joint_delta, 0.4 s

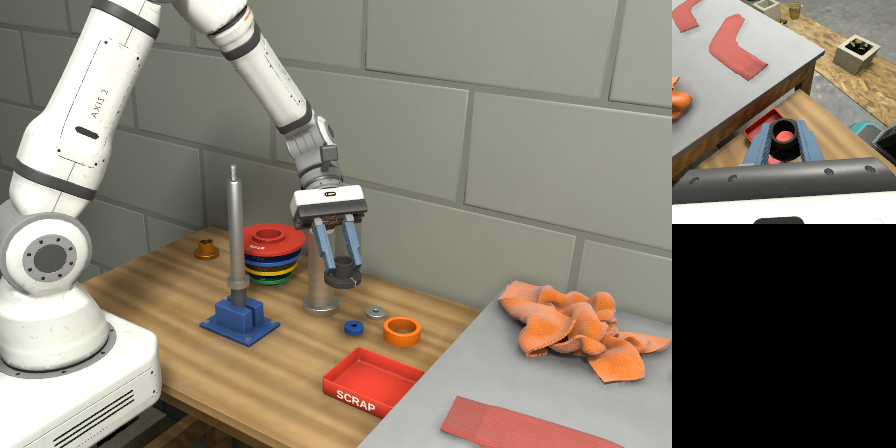R joints 21 23 121 -52 67 -38, 368 -290 205, -46 -60 -65, -79 61 0, 31. Torso joints 402. Camera -396 -773 643, 77 50 -38, 55 -83 2

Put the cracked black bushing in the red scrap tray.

R570654425474479583469
